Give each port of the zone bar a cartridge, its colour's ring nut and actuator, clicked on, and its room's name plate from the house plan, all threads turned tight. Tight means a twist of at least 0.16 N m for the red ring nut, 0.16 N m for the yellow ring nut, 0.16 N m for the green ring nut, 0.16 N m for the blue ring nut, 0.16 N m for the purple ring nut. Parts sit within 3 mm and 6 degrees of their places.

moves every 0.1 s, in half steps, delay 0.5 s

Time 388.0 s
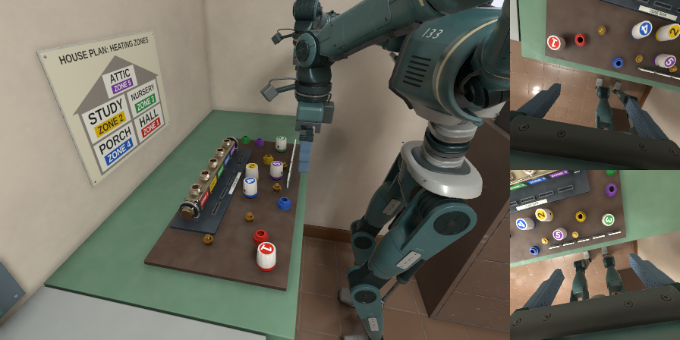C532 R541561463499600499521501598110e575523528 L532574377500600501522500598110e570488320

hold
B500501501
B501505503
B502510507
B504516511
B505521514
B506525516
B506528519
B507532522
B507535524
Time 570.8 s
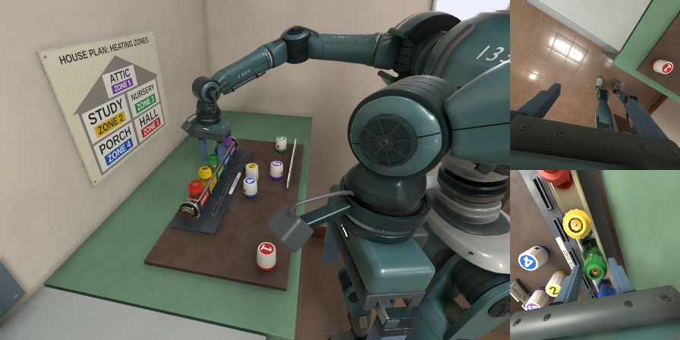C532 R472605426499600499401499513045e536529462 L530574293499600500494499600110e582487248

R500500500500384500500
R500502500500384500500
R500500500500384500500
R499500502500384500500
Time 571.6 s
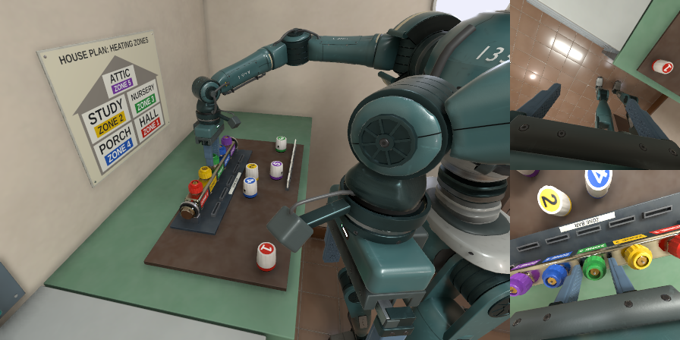C532 R472605426499600499497499400045e536531462 L530574293499600500494499600110e582488248

R502500501500386500500
R500500500498384499500
R500500500500382500500
R499502502500382500500
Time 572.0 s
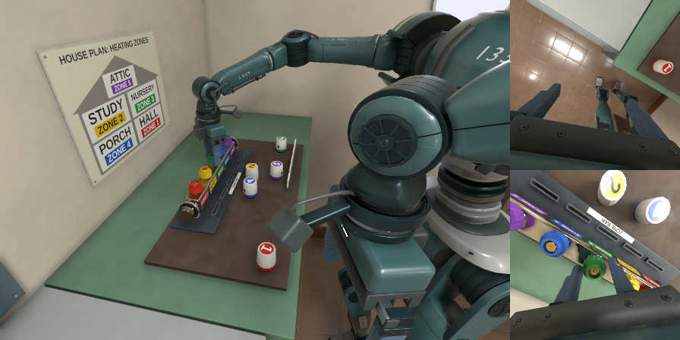C532 R472605426499600500572501431045e536531462 L530574293499600500494499600110e582487248

R499500502500384500500
R498500499500384500500
R498500499500384500500
R500500500500384500500e500496500
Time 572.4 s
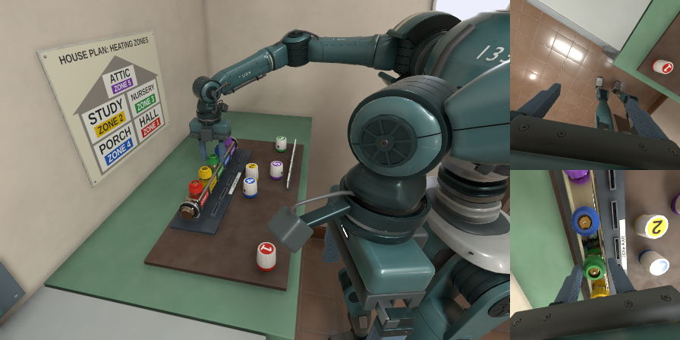C532 R472605426499600499600501506045e537532463 L530574293499600500494499600110e582487248

R500500500500384500500
R500498500502386501500
R500500500502390501500
R500500500500430500500
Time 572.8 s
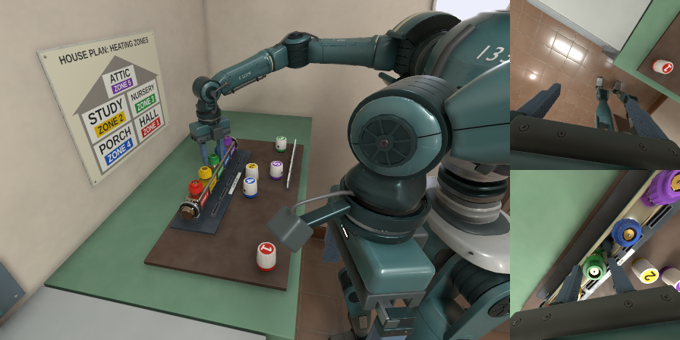C532 R472605426499600499562502578045e537533463 L530574293499600500494500600110e582487248

R500500500500472500500
hold
hold
R500500500500502500460
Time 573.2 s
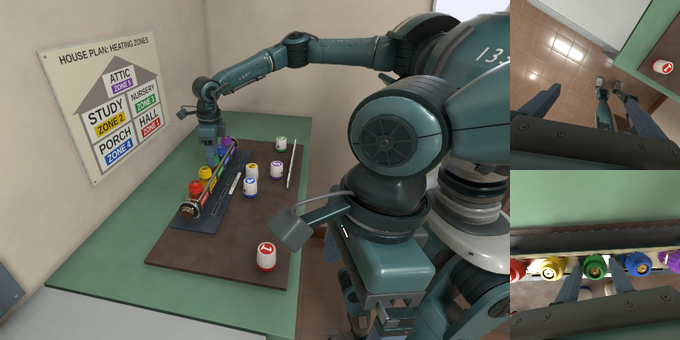C532 R472605426499600499484500599045e537533463 L530574293499600500494500600110e583488248

R500500500501502498460
R500500500501500498460
R500500500500500500464
R500500500500508500500
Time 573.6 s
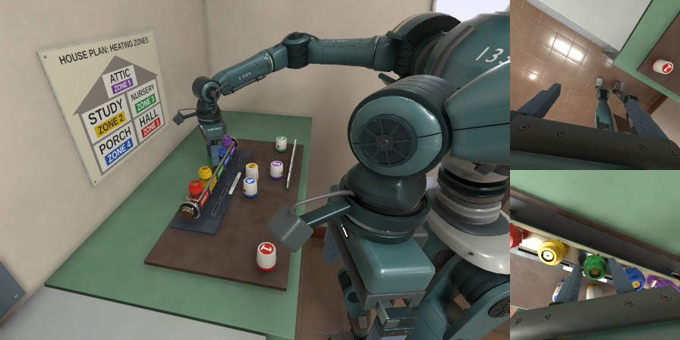C532 R472605426499600499463500593045e537533463 L530574293499600500494499600110e583488248

R500500500500546500500
R500500500500588500500
R500500500500612500500
R500500500500614500500e502492501
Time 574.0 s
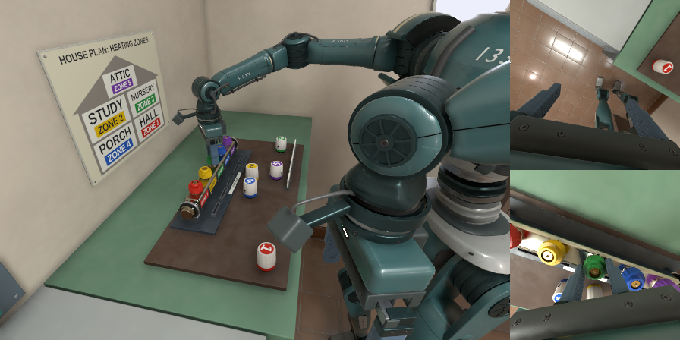C532 R472605426499600500464500593035e537533463 L530574293499600500494499600110e583488248

R500500500500616500500
R500500500500616500500
R500500500500618500500
R500500500500616500500
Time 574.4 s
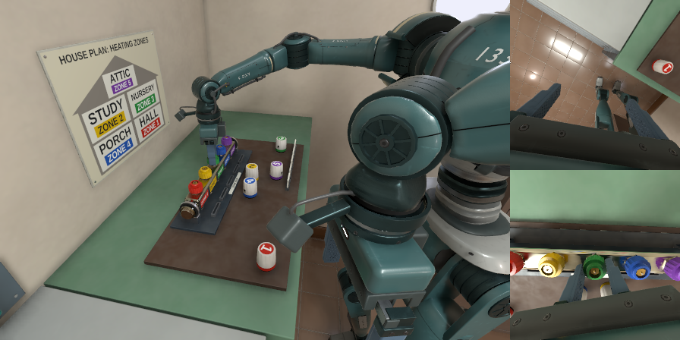C532 R472605426499600499515501599035e536533463 L530574293499600500494499600110e583488248

R500500500500616500500
R500500500500618500500e500494500
R500500500500616500500
R500500500500616500500
